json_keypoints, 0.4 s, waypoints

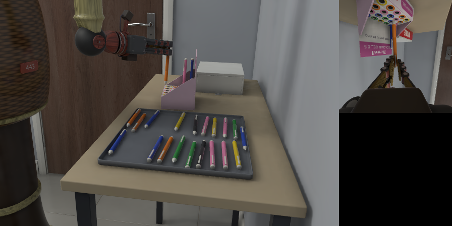R 469 316 189, 37 91 -16, -93 37 -6, 9. Base. Camera 893 -656 347, -36 87 -34, 92 39 2
{"arm": {"points": [424.2, 206.2, 208.2, 482.8, 310.4, 190.3, 455.6, 321.2, 188.4]}, "base": [0.0, 0.0, 0.000]}

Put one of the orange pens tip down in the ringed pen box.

{"arm": {"points": [415.2, 256.7, 174.6, 478.4, 358.8, 183.7, 460.2, 368.0, 183.8]}, "base": [-0.3, 0.1, 0.000]}
